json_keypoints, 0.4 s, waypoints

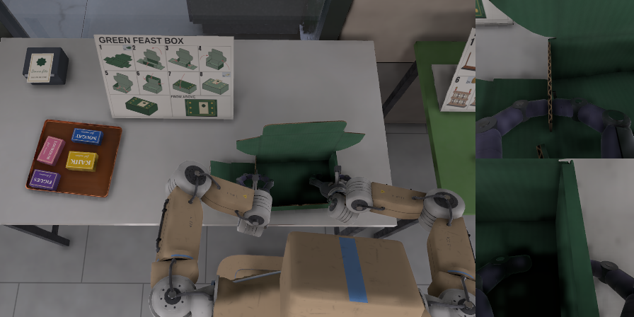R 453 -129 10, 66 -1 -75, 2 -100 3, 48, tips 0 -33 131, 0 32 130. L 435 113 33, 79 -6 -61, -3 -100 7, 0, tips 0 3 129, 0 -12 129. Base. Camera 29 160 1297, 34 1 -94, 5 -100 1
{"right": {"points": [373.3, -127.3, 100.2, 452.1, -94.4, 9.2, 453.5, -162.8, 11.4], "thumb": [0.0, -32.9, 130.9], "index": [0.0, 32.1, 130.5]}, "left": {"points": [340.0, 119.9, 106.4, 434.3, 102.6, 33.6, 434.8, 122.5, 32.2], "thumb": [0.0, 2.9, 129.0], "index": [0.0, -12.1, 129.0]}, "base": [0.0, 0.0, 0.000]}

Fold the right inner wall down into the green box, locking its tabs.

{"right": {"points": [374.2, -124.5, 99.5, 452.2, -92.5, 7.6, 453.7, -160.1, 10.3], "thumb": [0.0, -31.9, 130.1], "index": [0.0, 32.9, 130.4]}, "left": {"points": [339.2, 120.2, 105.5, 433.7, 102.5, 33.0, 434.2, 122.8, 31.6], "thumb": [0.0, -2.3, 125.8], "index": [0.0, -2.8, 124.4]}, "base": [0.3, -0.1, 0.000]}
